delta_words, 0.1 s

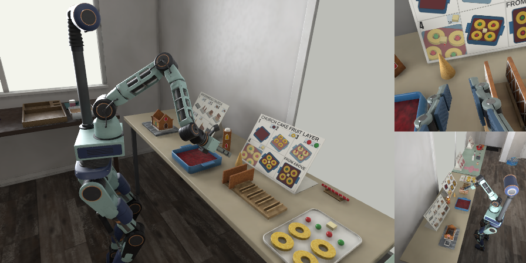R 159 575 1119, 64 59 49, 61 -1 -79, 31. Base. Camera 731, 1 38 92, 100 -3 0

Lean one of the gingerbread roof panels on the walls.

R right 30 down 16 near 43 tipaway 1 cw 4 B500500500
